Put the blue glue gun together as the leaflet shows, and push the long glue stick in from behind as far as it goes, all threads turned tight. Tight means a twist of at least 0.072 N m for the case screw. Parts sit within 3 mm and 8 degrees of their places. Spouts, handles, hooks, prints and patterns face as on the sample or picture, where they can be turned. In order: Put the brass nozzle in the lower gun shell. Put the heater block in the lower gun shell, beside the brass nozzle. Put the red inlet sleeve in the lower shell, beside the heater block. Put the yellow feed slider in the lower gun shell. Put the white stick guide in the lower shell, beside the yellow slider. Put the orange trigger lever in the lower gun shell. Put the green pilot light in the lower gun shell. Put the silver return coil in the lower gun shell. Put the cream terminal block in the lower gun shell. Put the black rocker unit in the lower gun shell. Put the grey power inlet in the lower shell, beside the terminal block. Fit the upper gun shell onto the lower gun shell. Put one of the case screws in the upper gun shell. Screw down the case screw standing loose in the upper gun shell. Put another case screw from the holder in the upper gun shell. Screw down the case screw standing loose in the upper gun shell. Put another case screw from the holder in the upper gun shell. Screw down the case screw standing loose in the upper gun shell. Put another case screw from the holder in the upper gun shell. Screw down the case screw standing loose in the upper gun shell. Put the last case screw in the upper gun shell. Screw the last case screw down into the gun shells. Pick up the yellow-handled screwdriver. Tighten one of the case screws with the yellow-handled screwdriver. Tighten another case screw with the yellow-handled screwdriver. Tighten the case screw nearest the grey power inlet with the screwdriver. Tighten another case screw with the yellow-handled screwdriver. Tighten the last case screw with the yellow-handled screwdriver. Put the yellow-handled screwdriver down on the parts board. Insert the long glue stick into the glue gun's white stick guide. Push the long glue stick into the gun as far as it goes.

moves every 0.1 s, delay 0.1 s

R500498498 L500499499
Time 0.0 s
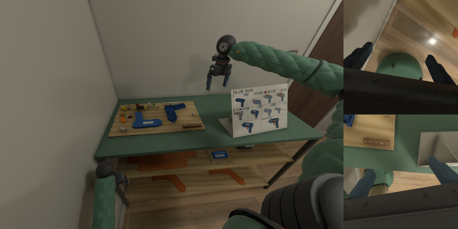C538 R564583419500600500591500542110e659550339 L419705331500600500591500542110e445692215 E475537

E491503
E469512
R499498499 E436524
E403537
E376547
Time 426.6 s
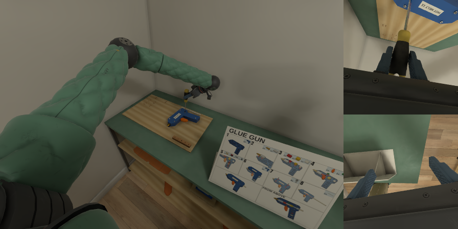C540 R680582318500600500594500466110e692549194 L524624443436566540447500415033e449537384 E520540

L498504500499518499500
L498504500499518500500
L498504500499518500500
L498504500498516500500
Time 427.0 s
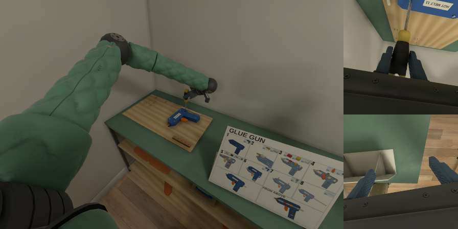C540 R680582318500600500594500466110e692549194 L524624444449566555427500432033e442533384 E520540

L498504500498510500500
hold
hold
L498501499499498500500e511503501
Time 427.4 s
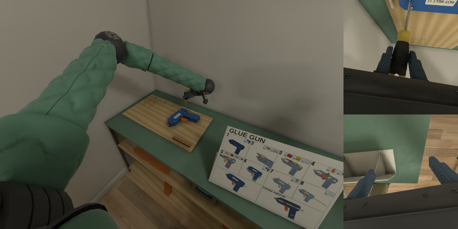C540 R681582318500600500594500466110e692549194 L524624444455566560420500440033e438532384 E520540

L497498499499494500500
L497494499
L497490499
L495489500
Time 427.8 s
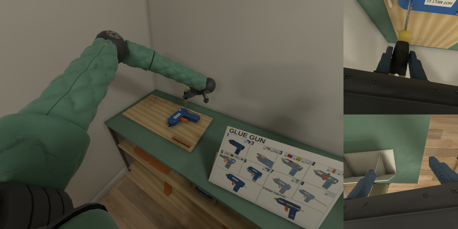C541 R680582317500600500594500466110e691549193 L524623443452567557423499436033e439531383 E520540

L494491501
L495495501500499500500
hold
hold
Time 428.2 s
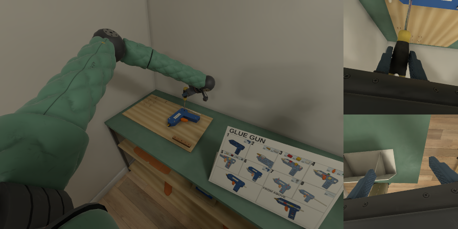C541 R680582317500600500594500466110e692549193 L522621444452567556424499435033e437530383 E520540

hold
L505498493501496500500
L511497487501492500500
L517497481500488500500
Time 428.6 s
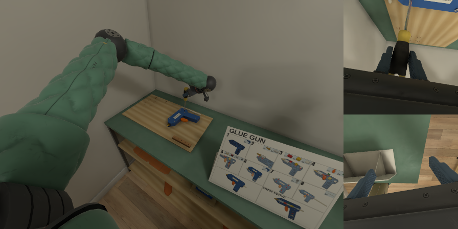C541 R680582317500600500594500466110e692549193 L524621442449566555426500432033e439530383 E520540

L520498478500486500500e538511501
L522499476501484500500
L522498477501484500500
L520497477501485500500e536512498
